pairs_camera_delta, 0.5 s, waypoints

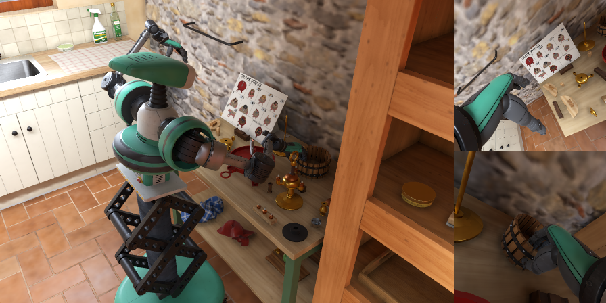R 345 38 1918, 33 73 60, 89 -45 6, 26, tips 15 27 125, 21 68 125, 4 68 125, -12 68 122, -28 71 109. L -260 -449 1967, 0 84 54, -81 32 -49, 96, tips 15 12 123, 21 -106 124, 4 -106 125, -13 -107 122, -28 -104 102. Base. Camera 1889, -1 -84 -55

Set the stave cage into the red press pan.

R: position x=+0 y=+0 z=+0 grip=-18 thumb thumb_x=+0 thumb_y=+10 thumb_z=+0 index index_x=+0 index_y=-11 index_z=+0 middle middle_x=+0 middle_y=-10 middle_z=+0 ring ring_x=+0 ring_y=-10 ring_z=+0 little little_x=+0 little_y=-11 little_z=+0 | L: position x=+0 y=+0 z=+0 | base forward=+0 left=+0 turn_left=+0.0
